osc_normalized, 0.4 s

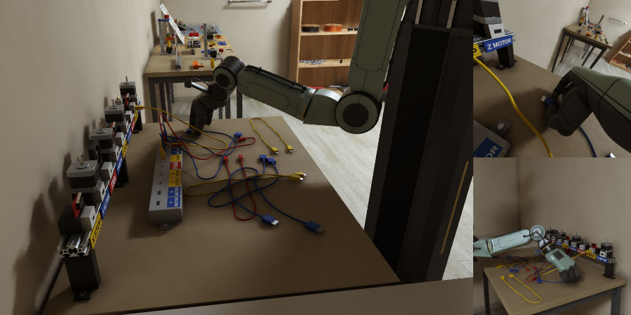R 412 -393 -1, 33 -5 -94, -15 -99 0, 5, tips 22 38 128, 25 70 131, 8 53 77, -14 50 69. Base. Camera 678 674 434, -32 -84 -43, -93 36 -1

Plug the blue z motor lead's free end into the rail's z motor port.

[0.176, -0.098, 0.289, -0.008, -0.001, -0.086, 1.00, 0.000, -0.006, 0.003, -0.002, 0.008, 0.008, 0.000, 0.004, -0.007, 0.000, 0.007, -0.003, 0.000, 0.000, 0.000]
